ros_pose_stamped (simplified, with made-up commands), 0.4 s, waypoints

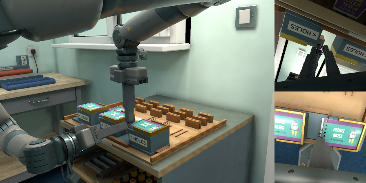R 535 66 100, -1 0 -100, 0 -100 0, 0. L 498 66 75, 100 -1 0, 1 86 -51, 20. Base. Camera 42 -500 360, 67 71 -23, 72 -69 -3
right_pose: {position: {x: 0.5352, y: 0.0662, z: 0.0996}, orientation: {x: -1.000, y: 0.000, z: 0.003, w: 0.001}}
right_gripper: {position: 0.0000}
left_pose: {position: {x: 0.4977, y: 0.0663, z: 0.0752}, orientation: {x: -0.184, y: 0.682, z: -0.188, w: 0.682}}
left_gripper: {position: 0.0197}
base: {forward: 0.0000, left: 0.0000, turn_left: 0.000}

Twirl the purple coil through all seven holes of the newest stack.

right_pose: {position: {x: 0.5353, y: 0.0660, z: 0.0996}, orientation: {x: -1.000, y: 0.000, z: 0.003, w: 0.001}}
left_pose: {position: {x: 0.4992, y: 0.0643, z: 0.0753}, orientation: {x: 0.183, y: 0.682, z: 0.181, w: 0.685}}
left_gripper: {position: 0.0184}
base: {forward: 0.0000, left: -0.0001, turn_left: 0.000}
